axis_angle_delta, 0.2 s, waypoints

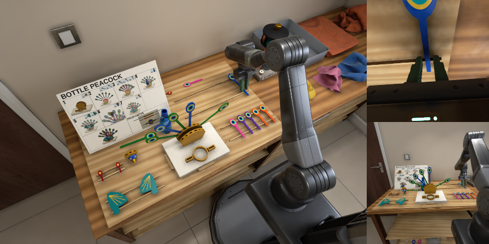R 596 -169 34, -34 0 -94, 0 -100 0, 21. Base. Camera 62 513 944, 46 -27 -85, -48 -88 2

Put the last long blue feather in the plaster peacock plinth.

position: 0.1 0.1 0.0; rotation: -0.99 0.10 0.00 0.5; gripper: 0.0
base: 0.0 0.0 0.0
